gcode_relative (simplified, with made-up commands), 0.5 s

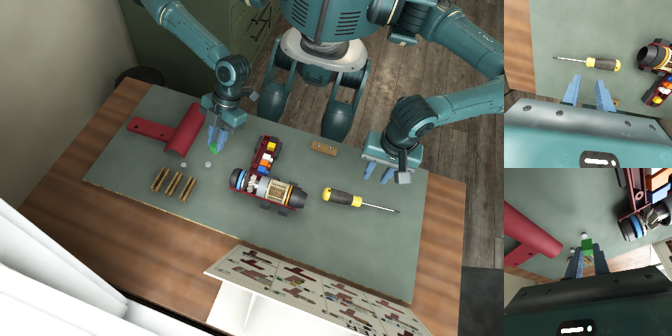R 498 -156 103, 33 -11 -94, 33 95 0, 19. L 477 241 156, 0 0 -100, 2 -100 0, 28. Base. Camera 973 99 839, -51 -16 -85, -36 93 3

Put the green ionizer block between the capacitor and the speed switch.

T1 G91 G1 X-53.6 Y104.3 Z5.9 A-1.1 B-1.7 C16.4 S15.3
